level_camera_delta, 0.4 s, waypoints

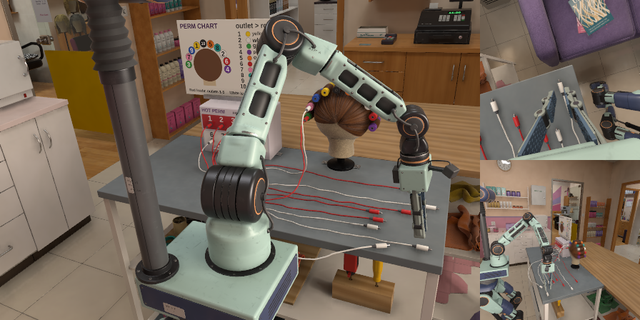R 406 636 868, 14 99 -9, -49 -1 -87, 22. Base. Camera 702, -3 43 90, 100 8 0

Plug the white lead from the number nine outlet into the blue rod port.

R499544496500497500500
